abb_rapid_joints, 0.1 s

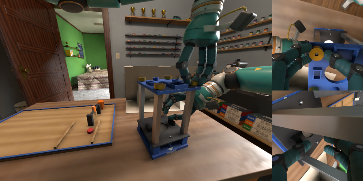R joints 72 33 -56 59 -59 71 97, 528 13 98, -23 78 -58, -17 56 81, 22, tips 0 -20 145, 12 19 146, -12 19 146. L joints 104 27 -68 76 -87 96 -160, 487 -35 237, 0 0 -100, -63 78 0, 19, tips 0 19 145, 12 -18 146, -12 -17 147. Torso joints 469. Base. Head 19 17. Camera 195 31 285, 90 32 -30, 33 -94 0
T_ROB_R: MoveAbsJ [72.3,32.7,-56.2,58.5,-59.0,70.7,97.0], vmax, fine, tool0;
T_ROB_R: g_MoveTo 21.8;
T_ROB_R: Set_thumb [0.0,-20.0,145.5];
T_ROB_R: Set_index [11.5,18.9,146.5];
T_ROB_R: Set_middle [-11.5,18.9,146.5];
T_ROB_L: MoveAbsJ [104.5,27.1,-68.1,76.1,-86.6,96.5,-159.6], vmax, fine, tool0;
T_ROB_L: g_MoveTo 19.2;
T_ROB_L: Set_thumb [0.0,18.9,145.1];
T_ROB_L: Set_index [11.5,-17.7,146.3];
T_ROB_L: Set_middle [-11.5,-17.1,146.6];
Set_torso [469.1];
Set_base [0.0,0.0,0.0];
Set_head [19.4,17.2];

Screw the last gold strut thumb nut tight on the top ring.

T_ROB_R: g_MoveTo 24.3;
T_ROB_R: Set_thumb [0.0,-22.4,146.1];
T_ROB_R: Set_index [11.5,18.8,146.2];
T_ROB_R: Set_middle [-11.5,18.8,146.2];
T_ROB_L: MoveAbsJ [104.5,27.1,-68.0,76.1,-86.7,96.6,-166.1], vmax, fine, tool0;
T_ROB_L: g_MoveTo 23.8;
T_ROB_L: Set_thumb [0.0,21.9,145.1];
T_ROB_L: Set_index [11.5,-20.7,146.3];
T_ROB_L: Set_middle [-11.5,-20.1,146.6];
Set_base [0.0,0.1,0.0];
